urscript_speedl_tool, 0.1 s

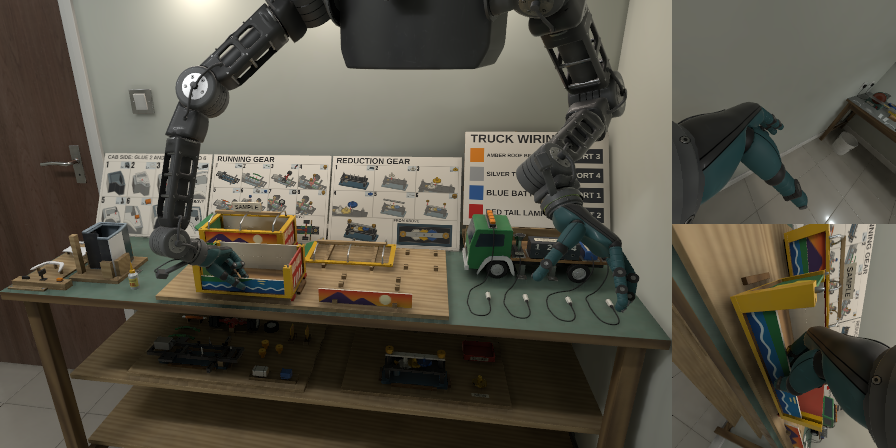R -260 585 1116, 69 71 -11, 10 5 99, 2, tips 16 38 125, 24 56 126, 7 54 126, -10 44 56. L 354 362 650, -45 67 -59, -85 -12 51, 96, tips 15 12 123, 21 -106 124, 4 -106 125, -13 -107 122. Base. Camera 642, -1 36 93, 100 3 0

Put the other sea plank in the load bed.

speedl(in_tool([0.000, 0.000, 0.000, 0.00, 0.00, 0.00]), a=5) # right
rq_move(220) # right
set_thumb([0.001, -0.047, -0.005]) # right
set_index([0.001, 0.048, -0.005]) # right
set_middle([0.001, 0.049, -0.004]) # right
set_ring([0.000, -0.006, 0.020]) # right
speedl(in_tool([0.000, 0.000, 0.000, 0.00, 0.00, 0.00]), a=5) # left
rq_move(0) # left
set_thumb([0.000, 0.000, 0.000]) # left
set_index([0.000, 0.000, 0.000]) # left
set_middle([0.000, 0.000, 0.000]) # left
set_ring([0.000, 0.000, 0.000]) # left
set_base([0.000, 0.000, 0.00])
